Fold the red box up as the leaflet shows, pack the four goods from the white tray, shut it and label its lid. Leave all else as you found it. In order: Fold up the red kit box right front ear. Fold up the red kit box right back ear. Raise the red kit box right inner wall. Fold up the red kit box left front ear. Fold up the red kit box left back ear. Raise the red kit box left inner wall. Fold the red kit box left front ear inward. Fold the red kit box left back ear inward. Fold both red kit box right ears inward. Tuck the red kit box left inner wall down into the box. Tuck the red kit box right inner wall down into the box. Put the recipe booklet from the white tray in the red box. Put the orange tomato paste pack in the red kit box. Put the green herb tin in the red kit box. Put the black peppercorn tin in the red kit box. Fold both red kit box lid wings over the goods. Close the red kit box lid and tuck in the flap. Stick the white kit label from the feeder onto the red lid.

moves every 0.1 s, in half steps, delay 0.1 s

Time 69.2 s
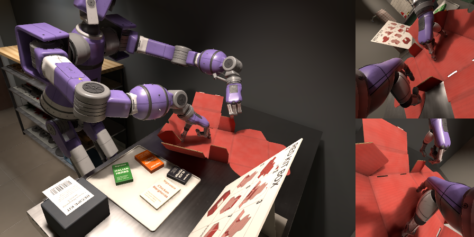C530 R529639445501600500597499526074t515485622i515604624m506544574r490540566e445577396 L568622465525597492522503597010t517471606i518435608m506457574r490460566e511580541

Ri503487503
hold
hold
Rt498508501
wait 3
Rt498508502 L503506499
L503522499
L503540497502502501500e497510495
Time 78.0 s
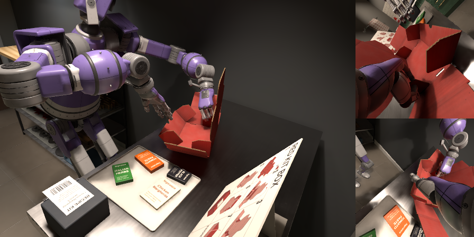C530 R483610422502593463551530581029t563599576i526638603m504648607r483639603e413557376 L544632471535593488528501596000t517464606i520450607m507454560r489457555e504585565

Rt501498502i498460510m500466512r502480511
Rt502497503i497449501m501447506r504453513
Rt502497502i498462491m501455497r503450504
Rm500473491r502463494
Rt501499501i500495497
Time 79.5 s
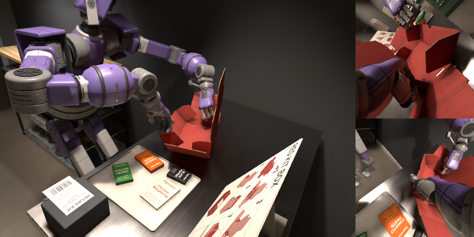C530 R490620420501594465546531583000t564596580i523581605m505583610r487578606e420561378 L544632471535593489528501596000t517464606i520450607m507454561r489457555e504585565

R543500485503494511500
R543504485503496511500
R542508487500496513500m500502502
R542510487500496513500
R542514487501496511500m500503502
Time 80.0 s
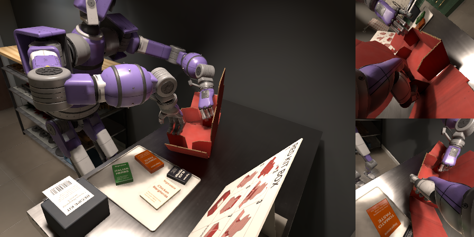C530 R500619417494594467539533586000t564595580i523581605m505582610r487578606e431562383 L544632471535593489528501596000t517464606i520450607m507454561r489457555e504585565

R542518487503496511500m500504502
R539520485501498509500
R535520484500498506500e534502526
R530522485m499504503
R531524483
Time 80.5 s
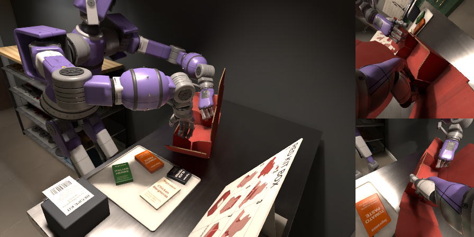C530 R509621414489595470535532588000t564595580i523581605m506582610r487578606e440563389 L544632471535593489528501596000t517464606i520450607m507454561r489457555e504585565

R528524486m499504503
R525522487m500504502
R523524489
R518526489
R513524492495502503500i500502502m500501500
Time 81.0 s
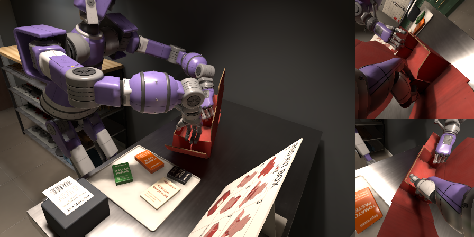C530 R515624412489595471534531588000t564595580i523579604m505586612r488577605e444565394 L544632471535593488528501596000t517464606i520450607m507454561r489457555e504585565

R509524492m499501500
Ri500503502m499501500r498503501
Ri501503502m499501500
Ri501504502r498504502
R506522494495502509500m499500500
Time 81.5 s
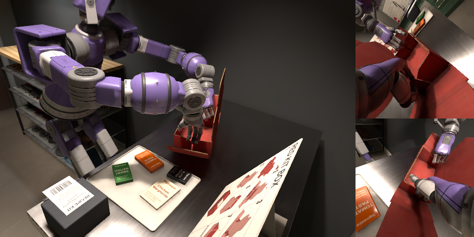C530 R516624412490595471534531589000t564595580i523579604m505585611r489576605e444565394 L544632471535593488528501596000t517464606i520450607m507454561r489457555e504585565

R507522492495502515500r497505502
R506522494497504516500i501504503r497505503 L501518503
Rr497506503 L501514503t504478486i504517485
Rr496506503 L502512501t502489494i502509494m500500501
R504524493i501502501r496507503 Lt500501500i500501500
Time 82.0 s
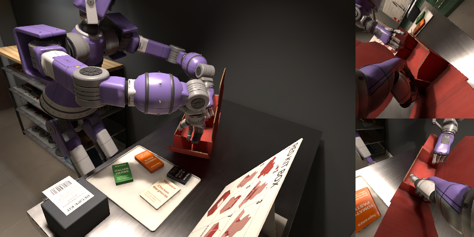C530 R516624412486595473533530589000t564595580i523581606m504585611r489576605e447566396 L544632471534593489529501596000t517464606i519450607m507454561r489457555e504585565

Rm500499500 Li500499500
Rr495507504 Lt500502500i500498500
Rr495507503 Lt500502500i500497500
Rr495507503 Lt500504500i499496501m500501502r500501501
Ri501501500r494506503 Lt500509501i498488500m500502506r500502505
